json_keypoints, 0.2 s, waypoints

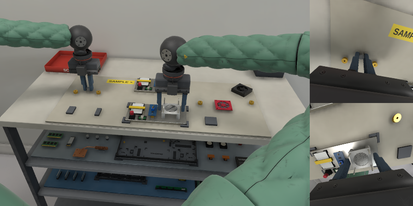R 700 -167 47, 0 0 -100, 16 -99 0, 70. L 782 189 24, 0 0 -100, 14 -99 0, 15. Camera -11 -280 569, 79 19 -58, 24 -97 1
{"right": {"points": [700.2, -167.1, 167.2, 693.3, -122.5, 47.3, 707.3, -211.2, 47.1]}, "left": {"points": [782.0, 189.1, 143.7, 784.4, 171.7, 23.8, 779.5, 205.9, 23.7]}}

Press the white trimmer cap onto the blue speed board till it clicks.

{"right": {"points": [700.0, -167.0, 169.9, 693.1, -122.6, 50.0, 707.1, -211.2, 49.9]}, "left": {"points": [781.5, 188.1, 145.9, 783.3, 174.8, 26.0, 779.7, 200.7, 25.9]}}
